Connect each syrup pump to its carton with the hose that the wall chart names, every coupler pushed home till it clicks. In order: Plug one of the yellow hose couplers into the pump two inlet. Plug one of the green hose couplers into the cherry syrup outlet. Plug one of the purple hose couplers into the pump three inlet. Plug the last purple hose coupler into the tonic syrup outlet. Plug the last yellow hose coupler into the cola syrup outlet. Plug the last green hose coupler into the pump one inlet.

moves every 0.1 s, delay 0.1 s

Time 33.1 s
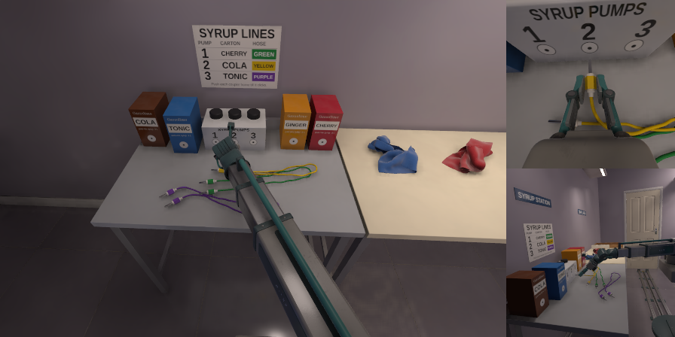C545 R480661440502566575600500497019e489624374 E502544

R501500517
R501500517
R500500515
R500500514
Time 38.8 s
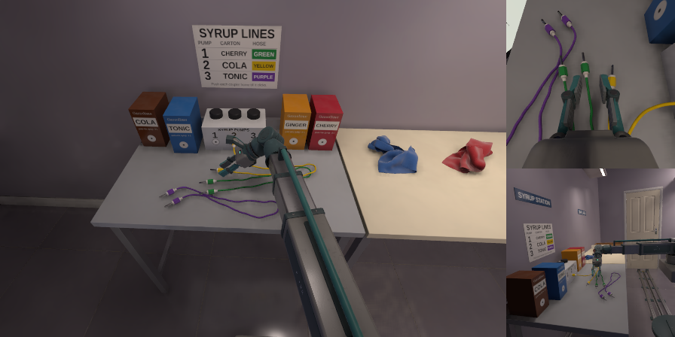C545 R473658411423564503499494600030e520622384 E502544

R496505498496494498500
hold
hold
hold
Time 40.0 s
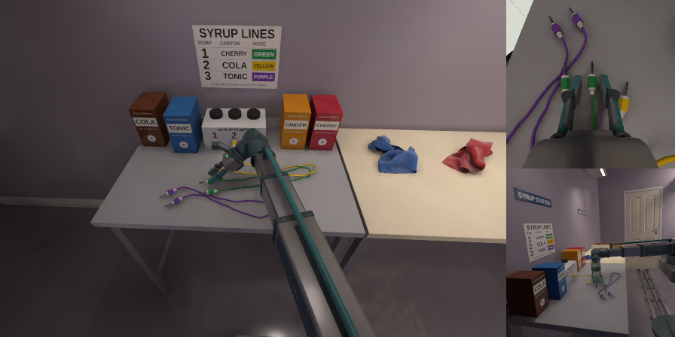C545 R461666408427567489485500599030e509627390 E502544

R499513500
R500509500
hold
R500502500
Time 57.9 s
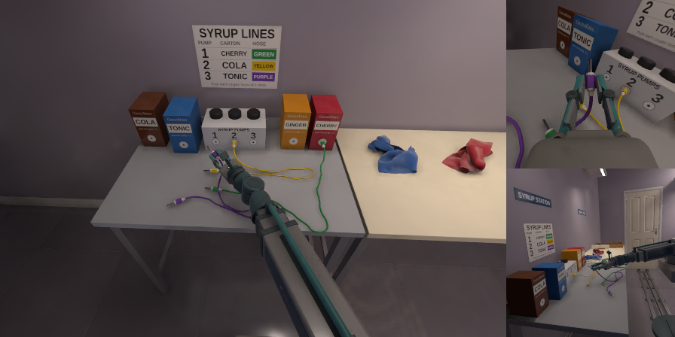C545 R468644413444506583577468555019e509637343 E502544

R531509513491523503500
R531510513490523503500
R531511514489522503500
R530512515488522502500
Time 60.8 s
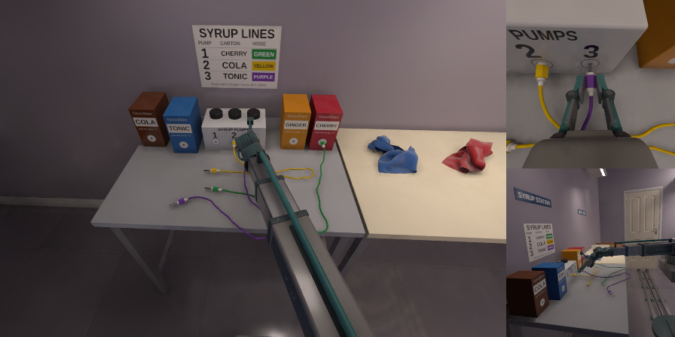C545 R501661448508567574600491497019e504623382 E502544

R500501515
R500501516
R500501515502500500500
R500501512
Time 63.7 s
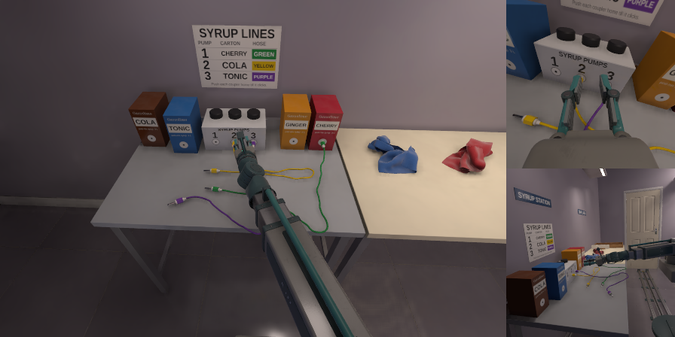C545 R489642431481514597596479521030e507632353 E502544

R477498477509477497500
R477498478508477496500
R478500478505476495500
R478502479502476494500
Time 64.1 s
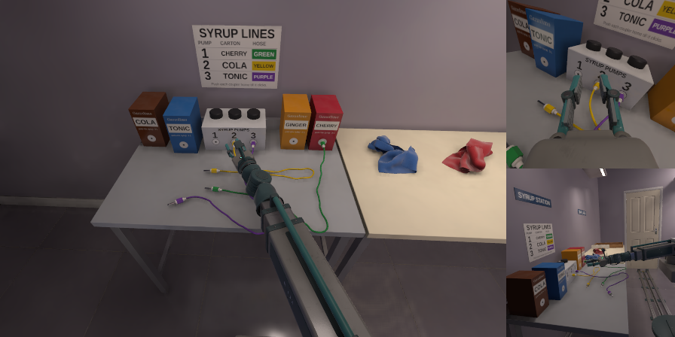C545 R481641424457505590586472542030e512635349 E502544

R478503479498477493500
R479504480496477491500
R479505480495478490500
R480505480494478490500
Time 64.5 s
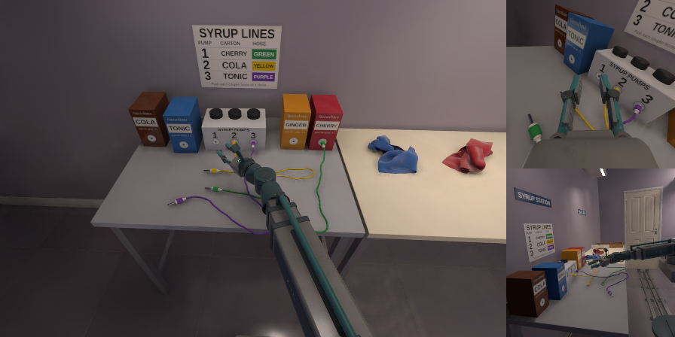C545 R475641417438509578572467561031e516634349 E502544

R480506480493479489500
R480507481493479489500
R480507481493480488500
R481508482492480488500
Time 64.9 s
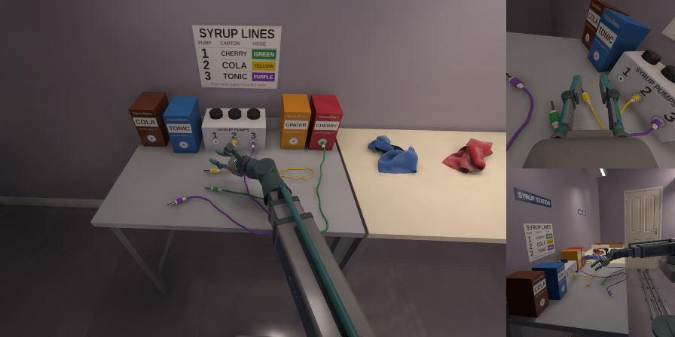C545 R467644410421525556547464581030e518629353 E502544

R481508481492480488500
R481509482492480488500
R481510482492480488500
R481511482492480488500
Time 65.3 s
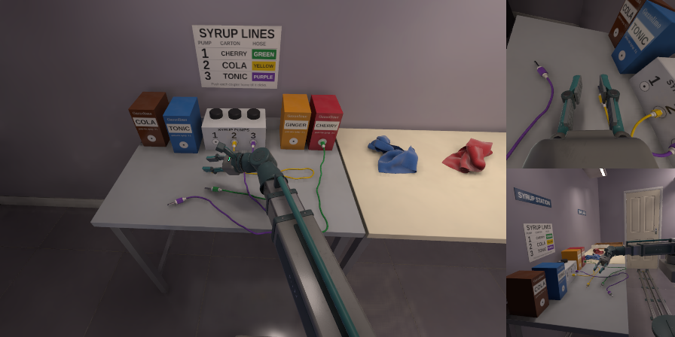C545 R460647404415540535522468592030e515624359 E502544

R481511482491480489500
R481513482491479489500
R481514483491479489500
R482514484491479489500
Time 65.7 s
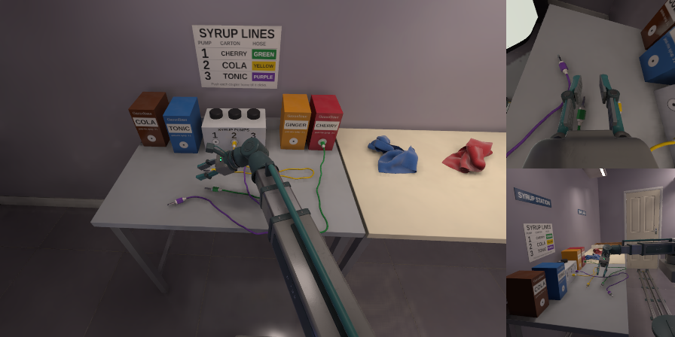C545 R454650398416554510496476597030e509621367 E502544

R482515484490480490500
R482517484490480490500
R483517486490482491500
R485517489491484492500
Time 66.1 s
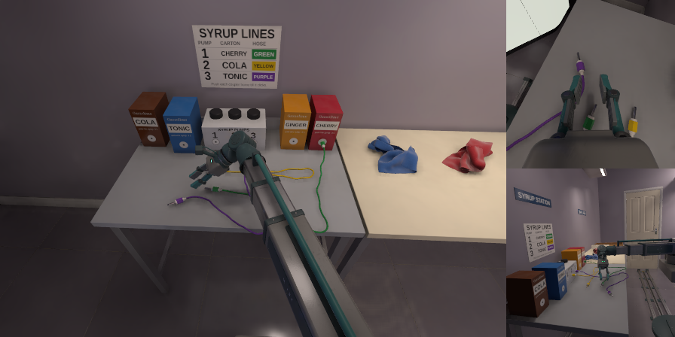C545 R447656392424563484471489595030e500621376 E502544

R489514492492487494500
R493511495494491495500
R496506497
R498503498499497499500
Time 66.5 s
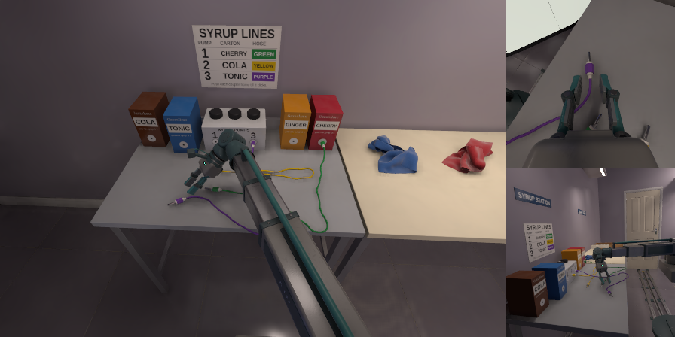C545 R444660390432566468458499591031e492623384 E502544

R499501499
hold
R500500500500500500500
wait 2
R491503496
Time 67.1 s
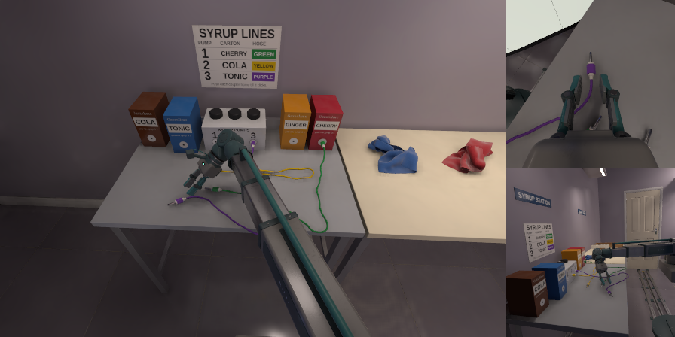C545 R443661389433566467456500590031e491624385 E502544

R482507492
R475512488
R475516488
R482519491
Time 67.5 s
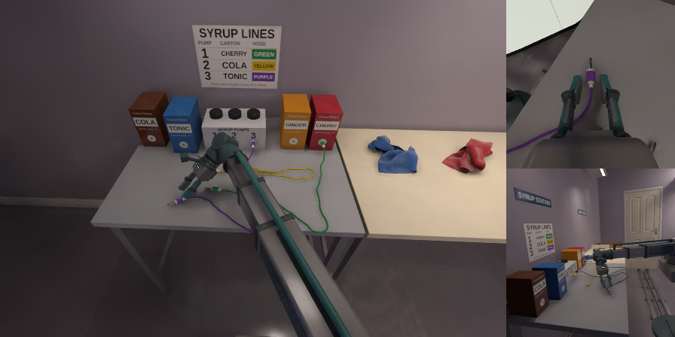C545 R439663387433566467456500590030e487625383 E502544

R490520495
R496517498
R499512499
hold
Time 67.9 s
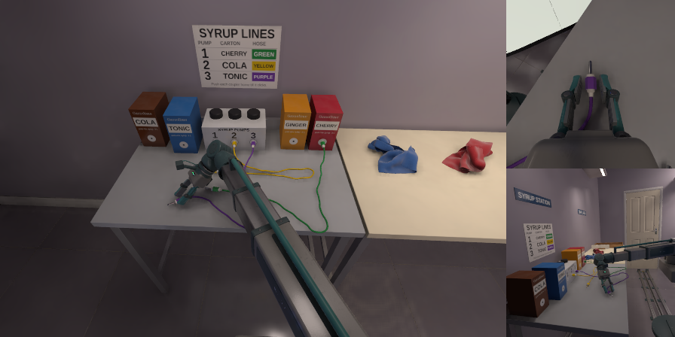C545 R434669385433566467456500590031e483631381 E502544

R500503500
hold
R500500500500500500470
R500500500
hold
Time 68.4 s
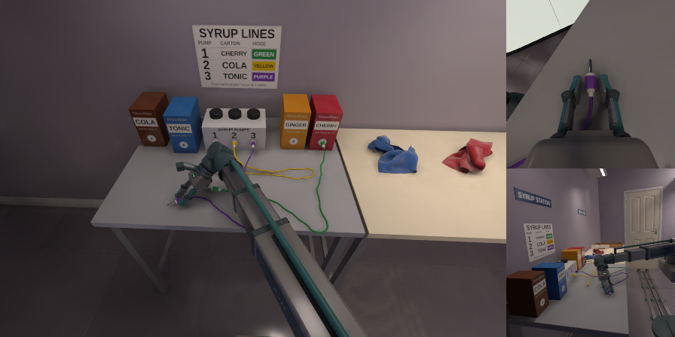C545 R434671385433566467456500590031e483632381 E502544

hold
hold
hold
hold
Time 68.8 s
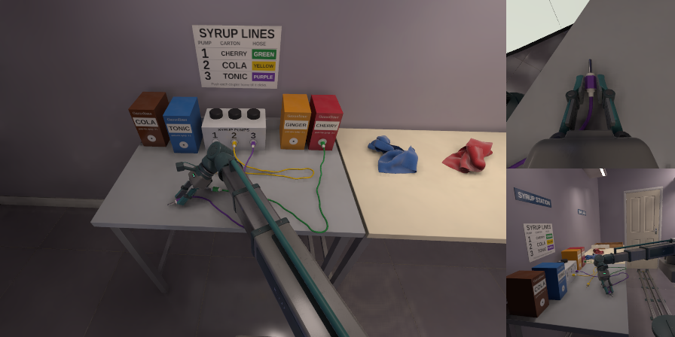C545 R434671385433566467456500590020e483632381 E502544

hold
R500492500501502501500
R500484501503505504500
R499478502506510507500
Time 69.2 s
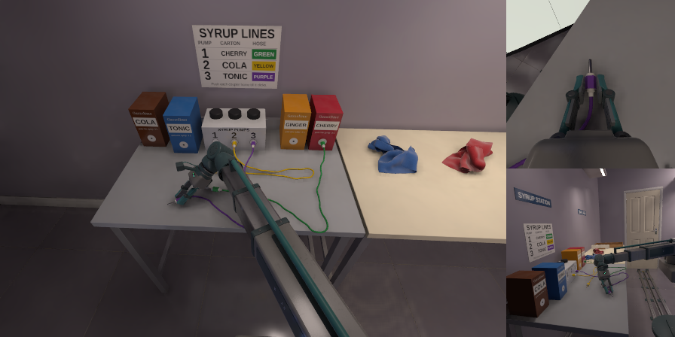C545 R434670385432566468457499590019e483632381 E502544

R498477503508515510500
R497478505509517512500
R497478507509518514500
R497480509508519514500
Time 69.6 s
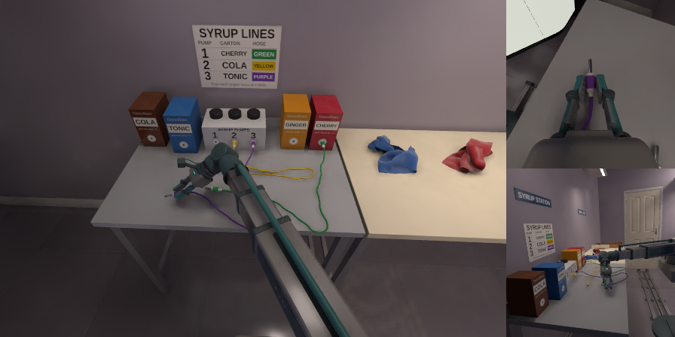C545 R433662386421560486473487595019e488628373 E502544

R496481510507519514500
R495483511507519514500
R495484513507519514500
R495485514506519514500
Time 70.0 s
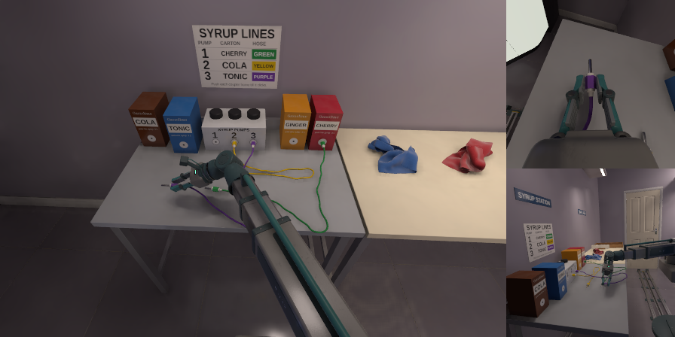C545 R432656390412547508497476597019e492628363 E502544

R495486515505519514500
R494488517504519514500
R494490518504520514500
R494492518503521514500
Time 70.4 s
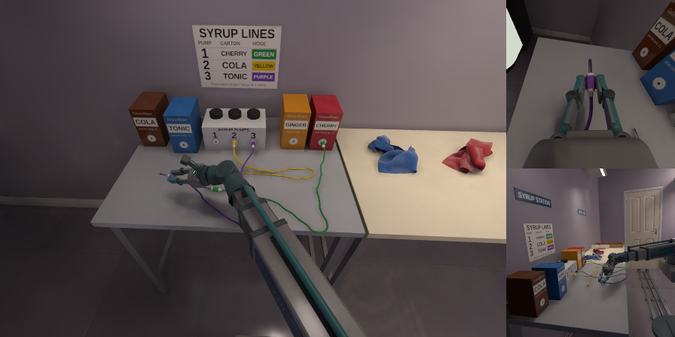C545 R430652394410533528519472594019e492632356 E502544

R494494518502521513500
R494496519501521512500
R494498520501522511500
R494500520499522510500
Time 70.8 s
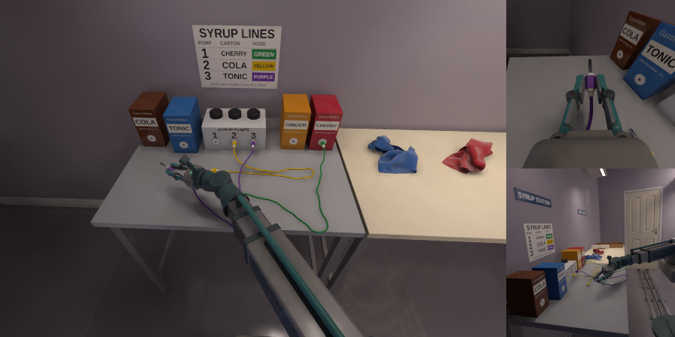C545 R428649400415518550545474586019e488636350 E502544

R495502520498523509500
R495504520496523507500
R495506520494523505500
R496507520493523504500
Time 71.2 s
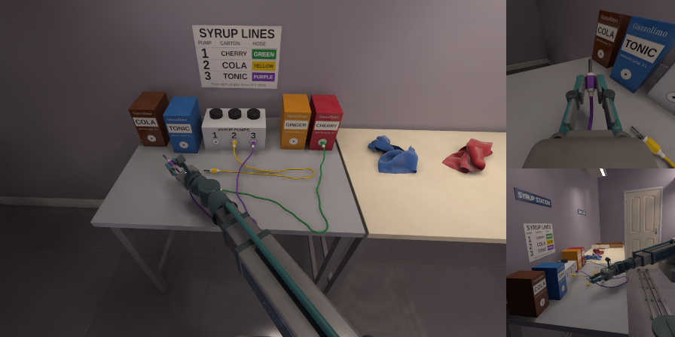C545 R426650408432510572570483569019e480640347 E502544

R496507520492523504500
R496507519492522504500
R496508519490522503500
R497509518489521502500
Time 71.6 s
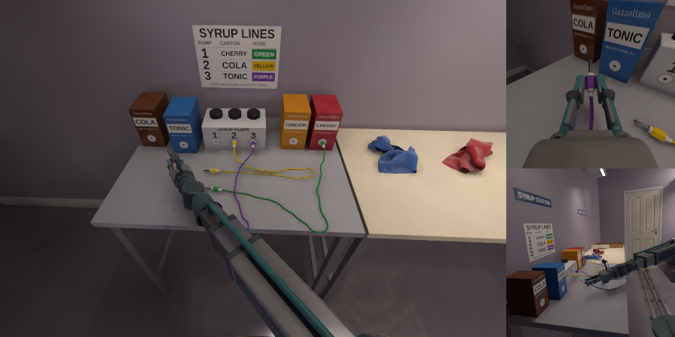C545 R425652415452515586586492550019e469641346 E502544

R497510518487520500500
R498510518485519499500
R497511518483518498500
R497511517482517498500
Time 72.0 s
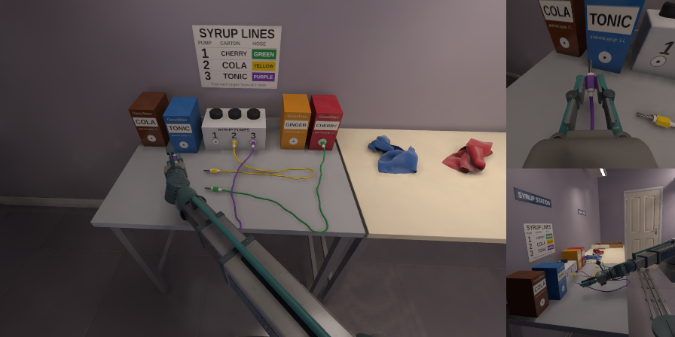C545 R424655421473529592596499529019e457638350 E502544

R498510517482516498500
R498509518481515498500
R499508519480513498500
R499507519481512498500
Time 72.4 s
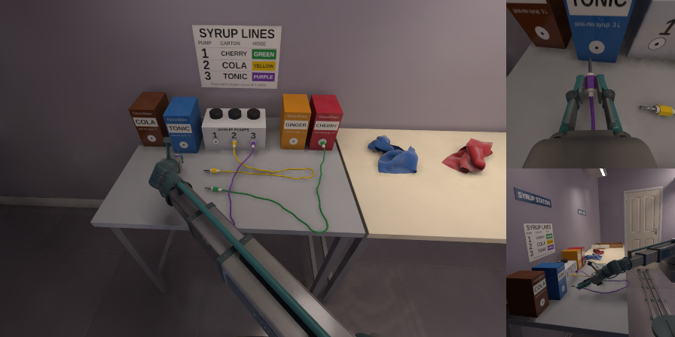C545 R423659427490548587599501511019e447632358 E502544

R500505517483510498500
R500503515487508499500
R500501512491505499500
R500501509495503500500
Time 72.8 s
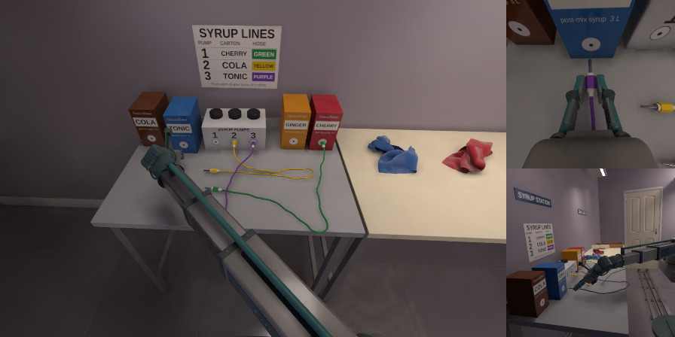C545 R423661433500564577600500499019e440625369 E502544

R500500505
hold
hold
hold
R500499507500501500500
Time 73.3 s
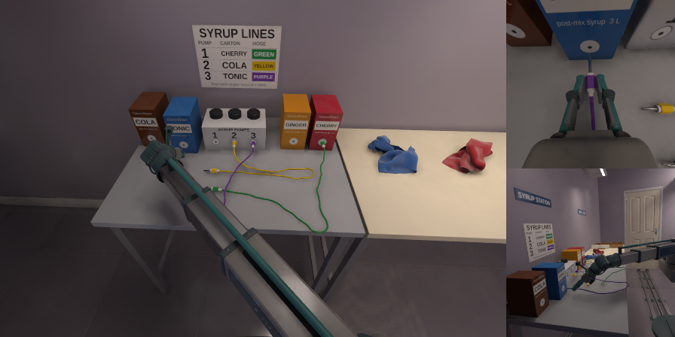C545 R423661435502566575600500498019e439623373 E502544

R500499514500502500500
R500499519
R500500519
R501500516
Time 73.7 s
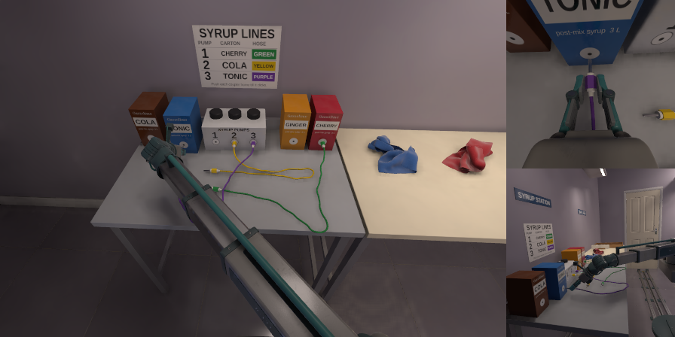C545 R423661439503566575600500496019e438623376 E502544

R501500515
R501500514
R501499515
R501500515
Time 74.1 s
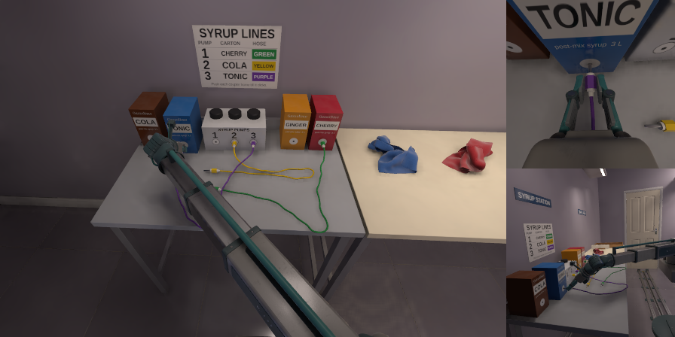C545 R424661444503566575600500496019e438623382 E502544

R500500516
R500501515
R500501516
R500501515
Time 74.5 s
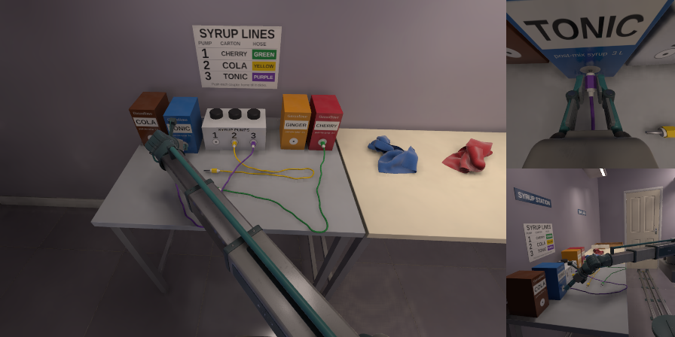C544 R424661447503567574600500496019e437623386 E502544

R500501512
hold
R500501508
R500500503
R500500499
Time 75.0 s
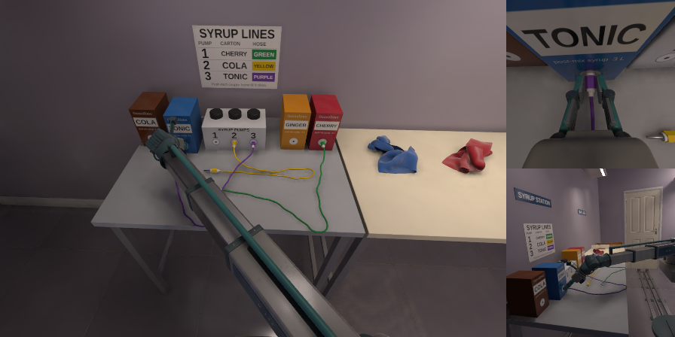C544 R424661449503567574600500496019e437623388 E502544

R500499498
R501499498
R501499498
hold
hold
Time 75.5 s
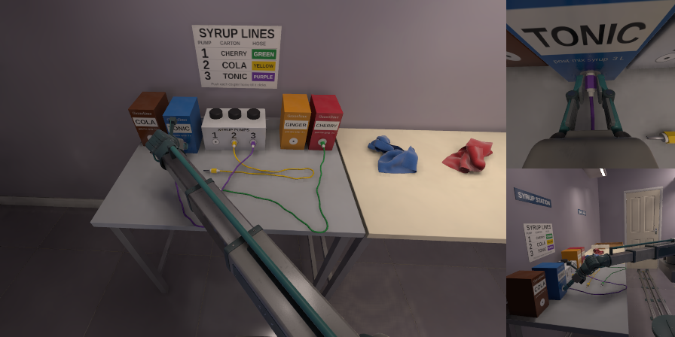C545 R424661449503566575600500496019e438623386 E502544

R501499499500501499514
R501499500500501499511
hold
R500497498501500500500
R499489492503498501500
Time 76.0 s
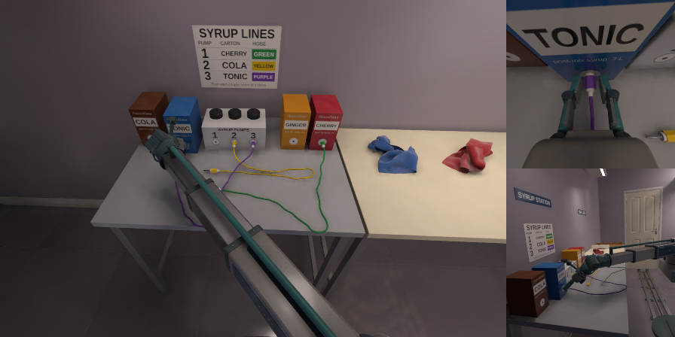C545 R424660449504566575600499495031e437623386 E502544

R499480485506496502500
R501475482511493503500
R504474483516491503500
R509477484519489504500
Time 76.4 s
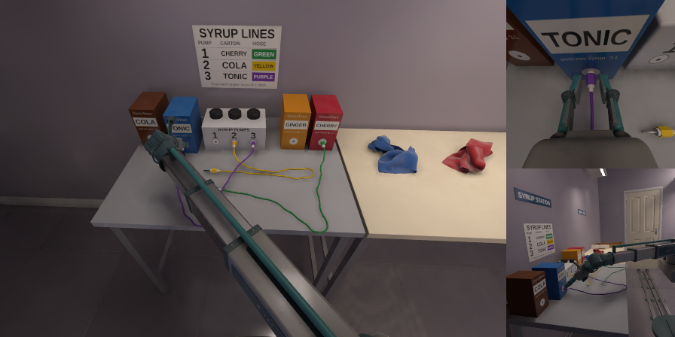C545 R424655445500562579600501499030e439621381 E502544

R513479486521488503500
R518482487522488503500
R520485488522487503500
R523487489521487502500
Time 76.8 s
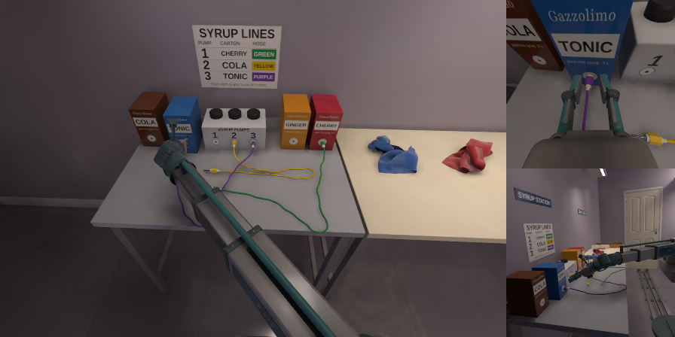C545 R428648440487542590599503513030e450624369 E502544

R524490490520486501500
R525491490519484501500
R526493490517482500500
R526496489514479498500
